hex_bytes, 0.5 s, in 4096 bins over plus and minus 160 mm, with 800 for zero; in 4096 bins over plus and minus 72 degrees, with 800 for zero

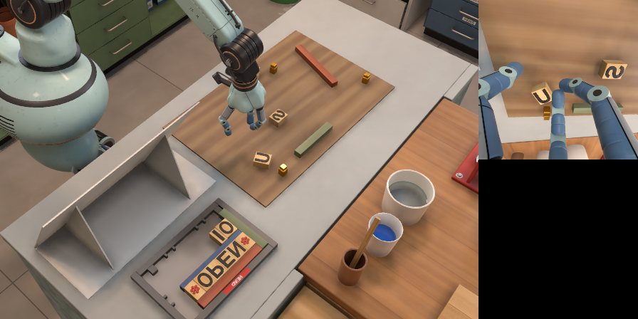R 34 1025 918, 9 99 4, 92 -10 37, 36, tips 0 -58 146, 9 5 147, -9 5 146. Base. Camera 1116, 1 79 62, 100 -1 0

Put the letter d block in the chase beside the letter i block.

D58B708628688334A0BF8800800800800800800800800800800800800
